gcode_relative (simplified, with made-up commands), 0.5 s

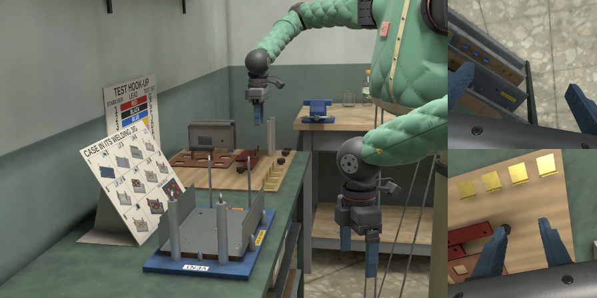R 446 -392 230, 0 1 -100, 46 89 1, 39. L 452 456 102, 0 0 -100, 0 100 0, 110. Base. Camera 872 1358 583, -16 -96 -24, -98 18 -4

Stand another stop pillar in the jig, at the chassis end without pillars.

T1 G91 G1 X-49.2 Y-126.0 Z-3.2 A0.1 B0.0 C-0.4 S42.0
T2 G91 G1 X0.1 Y-0.3 Z0.1
